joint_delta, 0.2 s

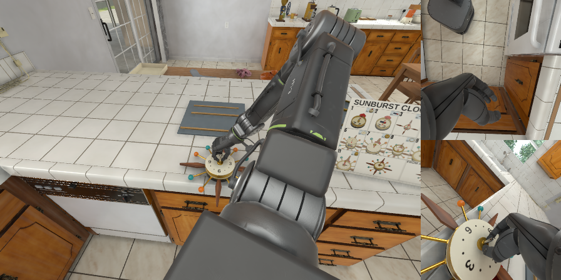R joints 4 118 -69 110 36 24 39, 275 -497 71, 1 -1 -100, 89 46 1, 3, tips 13 28 103, 14 49 104, 5 37 53, -8 35 48, -18 35 43. L joints 11 97 -30 83 73 -62 -110, 382 715 170, 28 85 -44, 16 41 90, 21, tips 10 -18 104, 17 -47 105, 0 -56 107, -8 -34 51, -18 -31 46. Torso joints 849. Base. Head -62 43. Camera 90 -71 605, 35 -65 -68, -88 -47 0

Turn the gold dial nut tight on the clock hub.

R605496424544604409470497t501505499i501495499m500500501r500501500l500500500 L500500501501499498501501t501500500m500500500r500500500l501499500 B500500500
